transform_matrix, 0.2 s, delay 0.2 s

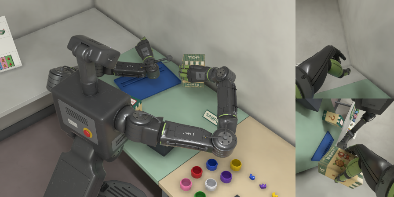R 482 -188 290, 68 57 -46, -67 74 -9, 96, tips 16 -11 123, 21 105 124, 3 102 126, -13 101 123, -28 107 100. L 618 190 216, 71 56 -43, -6 -56 -82, 20, tips 15 -23 125, 15 -72 126, 6 -44 74, -10 -40 66, -21 -40 60. Base. Camera -682 -845 1396, 57 45 -69, 61 -79 -2
right matrix: -0.291 -0.671 0.682 0.482 -0.370 0.736 0.566 -0.188 -0.882 -0.088 -0.463 0.290; gripper: 0.096; thumb: 0.016 -0.011 0.123; index: 0.021 0.105 0.124; middle: 0.003 0.102 0.126; ring: -0.013 0.101 0.123; little: -0.028 0.107 0.100
left matrix: 0.702 -0.062 0.709 0.618 -0.611 -0.565 0.555 0.190 0.366 -0.823 -0.435 0.216; gripper: 0.020; thumb: 0.015 -0.023 0.125; index: 0.015 -0.072 0.126; middle: 0.006 -0.044 0.074; ring: -0.010 -0.040 0.066; little: -0.021 -0.040 0.060
base: 0.000 0.000 0.000

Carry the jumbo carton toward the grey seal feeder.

right matrix: -0.291 -0.671 0.682 0.483 -0.370 0.736 0.566 -0.185 -0.882 -0.088 -0.462 0.289; gripper: 0.085; thumb: 0.015 -0.001 0.126; index: 0.022 0.098 0.126; middle: 0.003 0.094 0.126; ring: -0.012 0.099 0.122
left matrix: 0.702 -0.063 0.709 0.618 -0.611 -0.565 0.555 0.191 0.366 -0.823 -0.435 0.216; index: 0.014 -0.071 0.125; middle: 0.006 -0.044 0.073; little: -0.021 -0.040 0.059
